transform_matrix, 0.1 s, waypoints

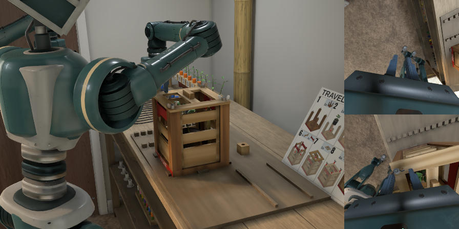R 463 -19 270, -1 0 -100, 81 -59 0, 39. L 315 380 328, 0 0 -100, 30 -95 0, 22. Base. Camera -555 -861 638, 75 58 -33, 60 -80 -4
right matrix: 0.587 0.810 -0.008 0.463 0.810 -0.587 -0.004 -0.019 -0.008 -0.004 -1.000 0.270; gripper: 0.039
left matrix: 0.955 0.297 -0.005 0.315 0.297 -0.955 -0.005 0.380 -0.006 0.003 -1.000 0.328; gripper: 0.022
base: 0.000 0.000 0.000

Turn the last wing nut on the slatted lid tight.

right matrix: 0.602 0.799 -0.007 0.482 0.799 -0.602 -0.007 0.006 -0.009 -0.001 -1.000 0.270
left matrix: 0.955 0.296 -0.005 0.316 0.296 -0.955 -0.005 0.380 -0.006 0.004 -1.000 0.329
